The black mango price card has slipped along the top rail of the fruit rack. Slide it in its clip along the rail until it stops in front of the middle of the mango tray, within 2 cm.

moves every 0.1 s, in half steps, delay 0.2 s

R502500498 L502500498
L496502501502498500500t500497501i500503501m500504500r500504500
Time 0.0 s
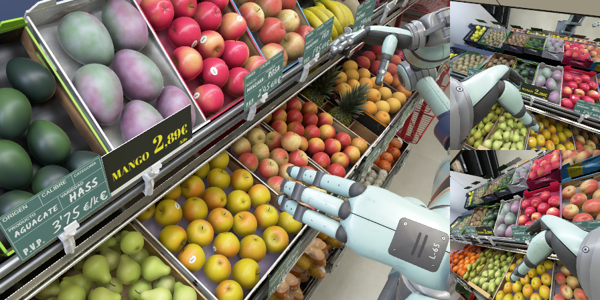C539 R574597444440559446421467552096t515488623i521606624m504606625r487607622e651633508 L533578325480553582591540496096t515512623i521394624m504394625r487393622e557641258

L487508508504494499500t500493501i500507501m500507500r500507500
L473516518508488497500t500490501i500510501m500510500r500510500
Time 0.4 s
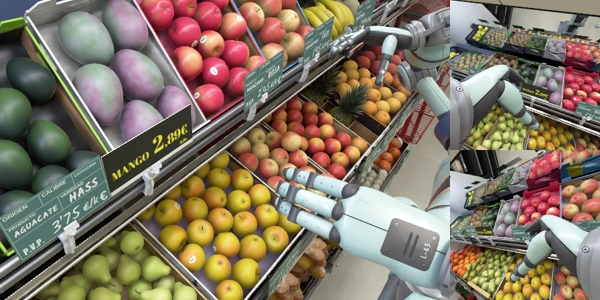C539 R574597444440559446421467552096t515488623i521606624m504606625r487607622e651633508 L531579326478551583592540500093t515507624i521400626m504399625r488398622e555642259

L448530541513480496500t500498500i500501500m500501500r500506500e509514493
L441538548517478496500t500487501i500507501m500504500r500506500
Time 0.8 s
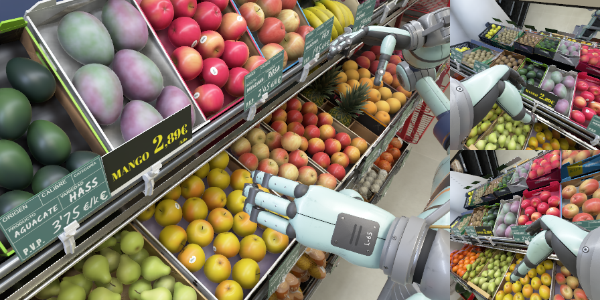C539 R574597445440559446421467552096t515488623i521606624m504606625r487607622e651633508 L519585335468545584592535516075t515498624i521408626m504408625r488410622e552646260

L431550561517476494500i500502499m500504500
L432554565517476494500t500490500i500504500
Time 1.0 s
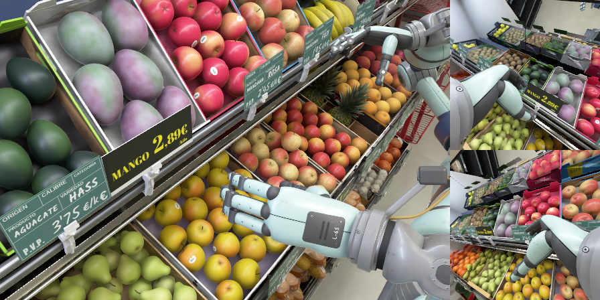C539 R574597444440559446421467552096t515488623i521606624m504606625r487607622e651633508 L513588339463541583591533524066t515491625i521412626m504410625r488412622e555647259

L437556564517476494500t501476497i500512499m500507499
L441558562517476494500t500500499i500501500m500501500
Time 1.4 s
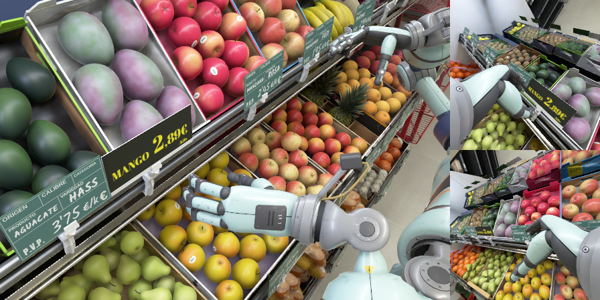C539 R574597445440559446421467552096t515488623i521606624m504606625r487607622e651633508 L496601355449532580586524546045t516478624i521419625m504416625r488413622e550644262

L451562564519472495500e383532613
R502498498 L455564564521470493500
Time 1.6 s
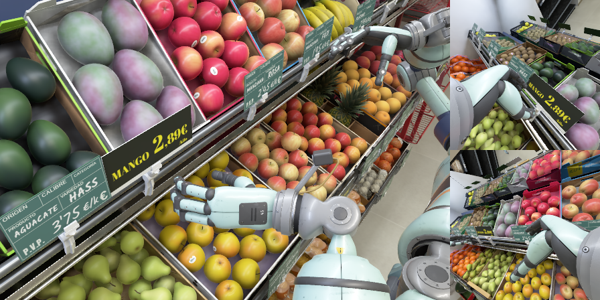C539 R574597444440559446421467552096t515488623i521606624m504606625r487607622e651633508 L490607362443529577582519554058t515488624i521415625m504415625r488413622e541645268

L464554556519472493500t500501500
L474546543517474494500
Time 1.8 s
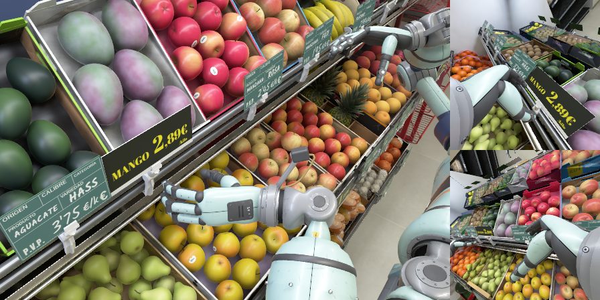C539 R574597444440559446421467552096t515488623i521606624m504606625r487607622e651633508 L485612367437526573578514562063t515491625i521414626m504414625r488413622e530647277

L484530526515480496500
L492516511510488497500
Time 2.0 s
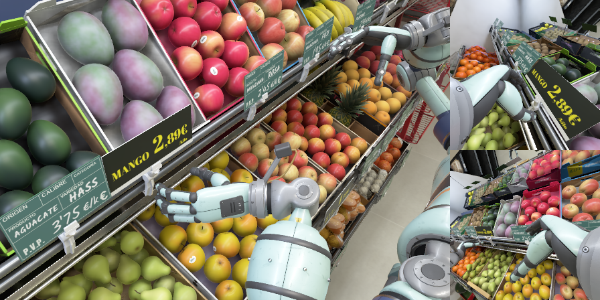C539 R574597445440559446421467552096t515488623i521606624m504606625r487607622e651633508 L480620375429522567569506572063t515492625i521414626m504414625r488413622e522651288

L498506502504492499500
hold
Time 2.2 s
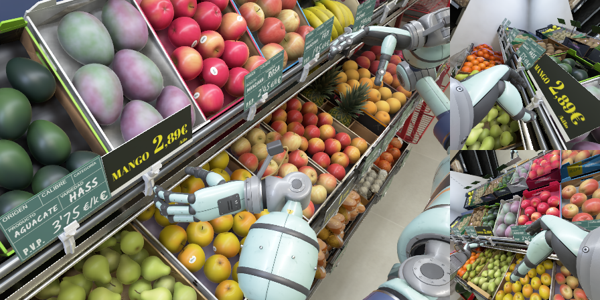C539 R574597445440559446421467552096t515488623i521606624m504606625r487607622e651633508 L478623378425519563565501576063t515492625i521414626m504414625r488413622e517654295

hold
L502498498
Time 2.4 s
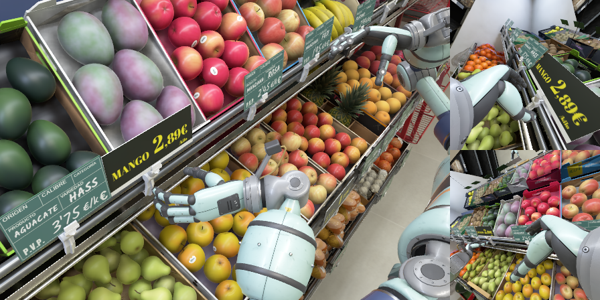C539 R574597444440559446421467552096t515488623i521606624m504606625r487607622e651633508 L477623378424519562563500578063t515492625i521414626m504414625r488413622e516655298

hold
hold
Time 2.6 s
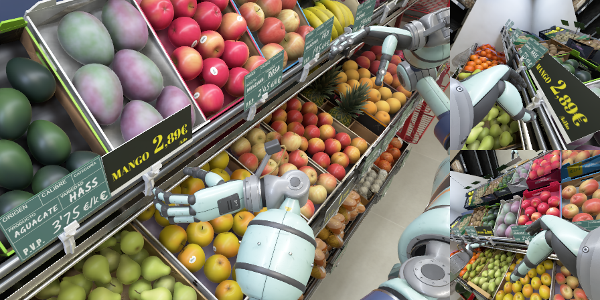C539 R574597444440559446421467552096t515488623i521606624m504606625r487607622e651633508 L477623378423519561563500578063t515492625i521414626m504414625r488413622e516655298

hold
L505496495
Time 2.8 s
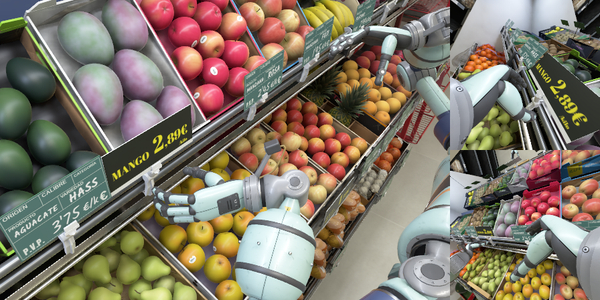C539 R574597444440559446421467552096t515488623i521606624m504606625r487607622e651633508 L477624378424519562563500578063t515492625i521414626m504414625r488413622e516655298

L505496495
L505496495
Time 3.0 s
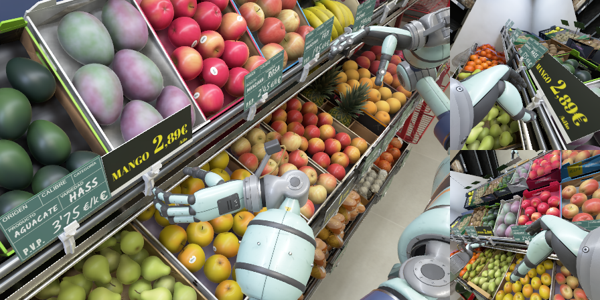C539 R574597444440559446421467552096t515488623i521606624m504606625r487607622e651633508 L477623378424519562563500578063t515492625i521414626m504414625r488413622e516655298

hold
hold
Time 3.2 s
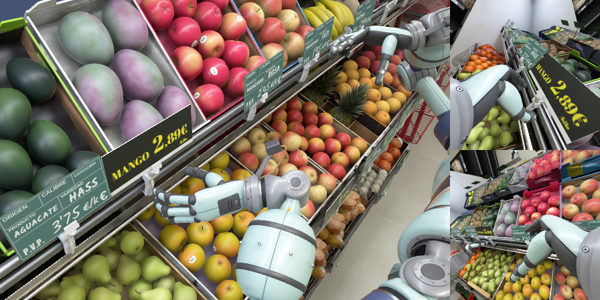C539 R574597444440559446421467552096t515488623i521606624m504606625r487607622e651633508 L477623378424519562563500578063t515492625i521414626m504414625r488413622e516655298

L488502502t500499500i500501500m500501500r500501500
L473508506t500496500i500504500m500504500r500505500
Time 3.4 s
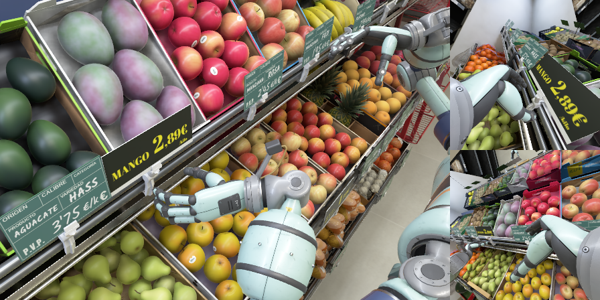C539 R574597444440559446421467552096t515488623i521606624m504606625r487607622e651633508 L478623378424519562563500578063t515492625i521414626m504414625r488413622e516655298

L466512513t500495500m500505500
L465510519i500505500m500505500r500505500
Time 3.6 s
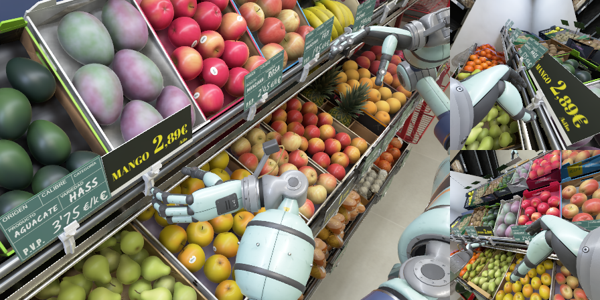C539 R574597444440559446421467552096t515488623i521606624m504606625r487607622e651633508 L476624378424519562563500578063t515492625i521414626m504414625r488414622e516655298

L471506520t500496500i500505500m500505500r500505500e486512530
L480504515t500496500i500505500m500505500r500505500e488506529
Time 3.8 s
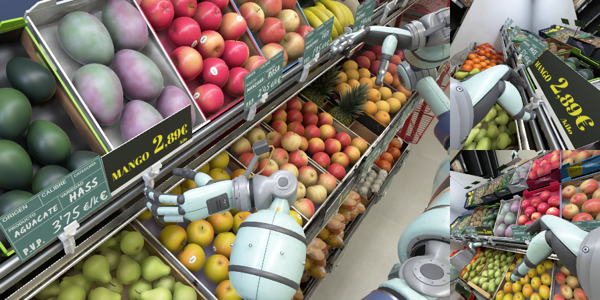C539 R574597444440559446421467552096t515488623i521606624m504606625r487607622e651633508 L472625380424519562563500578056t515489625i521417626m504418625r488418622e516656298

L489500509t500496500i500505500m500505500r500505500
L495498503t500496500i500505500m500505500r500505500
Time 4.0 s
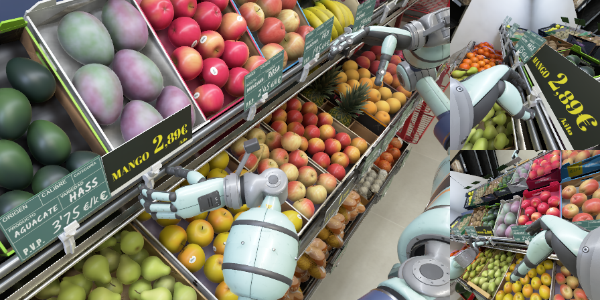C539 R574597444440559446421467552096t515488623i521606624m504606625r487607622e651633508 L468626382424519562563500578051t515487625i521420626m504421625r488420622e515657300

L498500502t500496500i500505500m500505500r500505500
Lt500496500i500506500m500505500r500505500
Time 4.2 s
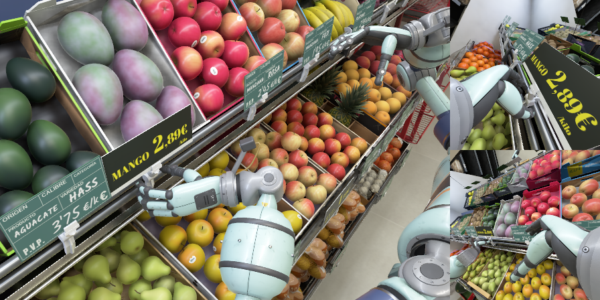C539 R574597444440559446421467552096t515488623i521606624m504606625r487607622e651633508 L467626383424519562563500578047t515485625i521423626m504423625r488423622e514656301

Lt500496500i500506500m500505500r500505500
Lt500495500i500506500m500505500r500505500
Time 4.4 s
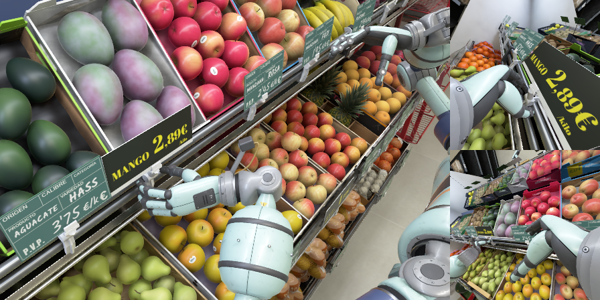C539 R574597444440559446421467552096t515488623i521606624m504606625r487607622e651633508 L466626384424519562563500578040t515482625i521426626m504427625r488427622e514657302

Lt499500500i500501500m500505500r500505500
L502498498i500500499m500505500r500505500
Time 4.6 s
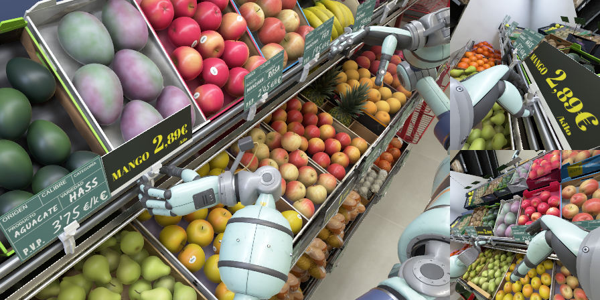C539 R574597444440559446421467552096t515488623i521606624m504606625r487607622e651633508 L466626384424519562563500578037t515481625i521428626m504430625r488430622e514657302

Lm500505500r500505500
Lm500505500r500505500
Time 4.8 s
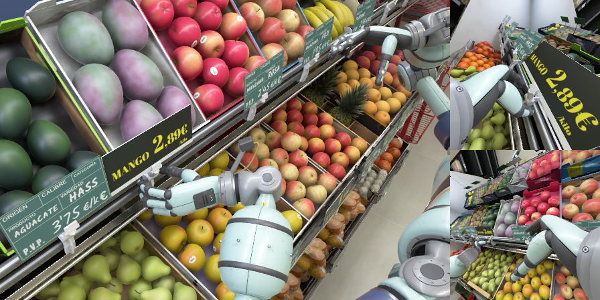C539 R574597444440559446421467552096t515488623i521606624m504606625r487607622e651633508 L466626384424519562563500578035t515481625i521428626m504433625r488433622e514657302

Lm500505500r500505500
L502498500i500499500m500505500r500505500
